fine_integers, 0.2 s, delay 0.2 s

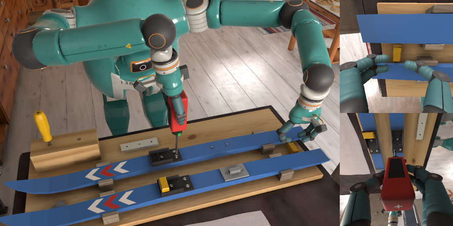R 516 38 234, -2 19 -98, -100 -1 2, 35, tips 0 -26 145, 12 26 147, -12 26 147. L 549 406 64, -1 0 -100, -5 -100 0, 29, tips 0 24 130, 12 -22 131, -12 -23 131. Base. Camera 1081 -134 740, -73 20 -65, 26 96 -1
51564,3790,23360,-21388,21259,2221,3505,0,-2618,14502,1152,2594,14661,-1152,2600,14669,54914,40644,6355,31388,-749,-87,2928,0,2398,12967,1151,-2221,13055,-1151,-2258,13068,0,0,0

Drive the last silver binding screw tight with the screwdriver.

51522,3708,22346,-21422,21317,2229,2052,0,991,12711,1152,-341,13487,-1151,-354,13478,54955,40643,6303,31388,-749,-99,2960,0,2481,12977,1151,-2274,13118,-1152,-2206,13082,3,-5,-1
